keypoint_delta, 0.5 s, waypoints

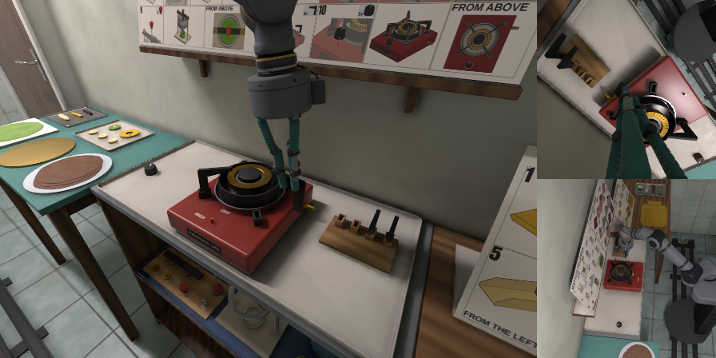R 44 275 402, 15 99 -8, -54 1 -84, 14. Base. Camera 434, 0 56 83, 100 0 0

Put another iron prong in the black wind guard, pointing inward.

R430496524499492437497494484 B500500500
